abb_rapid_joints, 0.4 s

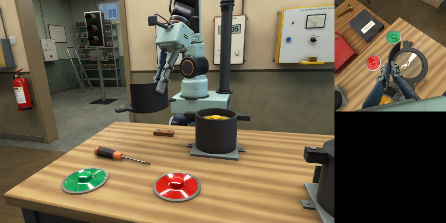R joints 114 2 125 117 -25 43 54, 501 6 231, 42 -20 -88, -47 -88 -2, 6. Torso joints 318. Camera 1094 252 341, -90 -34 -28, -34 94 -4
MoveAbsJ [114.1,1.5,124.8,117.2,-25.3,43.3,53.9], vmax, fine, tool0;
g_MoveTo 5.8;
Set_torso [318.1];

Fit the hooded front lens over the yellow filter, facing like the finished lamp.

MoveAbsJ [103.9,-17.8,121.7,103.1,-13.2,57.2,77.1], vmax, fine, tool0;
g_MoveTo 0.0;
